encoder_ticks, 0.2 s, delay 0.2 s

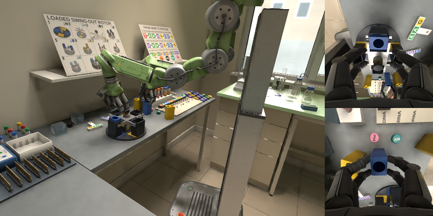R joints -17 -3 43 60 43 -124 -105, 497 -73 89, 0 0 -100, -97 25 0, 34, tips 19 -25 146, 18 25 146, -18 25 146, -18 -25 146. L joints 17 0 50 54 71 -145 -150, 508 273 149, -5 -24 -97, 97 -25 1, 58, tips 18 37 146, 18 -37 147, -18 -37 146, -18 36 146. Torso joints 812. Base. Camera -12 1083 527, 31 -88 -35, -93 -35 7
1859,2013,2535,2735,2543,633,851,34,19,-25,146,18,25,146,-18,25,146,-18,-25,146,2241,2052,2620,2667,2852,400,345,58,18,37,146,18,-37,147,-18,-37,146,-18,36,146,812,0,0,2048

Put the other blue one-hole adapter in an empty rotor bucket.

1856,2007,2550,2736,2553,617,873,18,19,-3,138,18,-7,133,-18,-8,132,-18,8,132,2242,2051,2620,2668,2852,400,345,58,18,37,146,18,-37,147,-18,-37,146,-18,37,146,812,0,0,2048
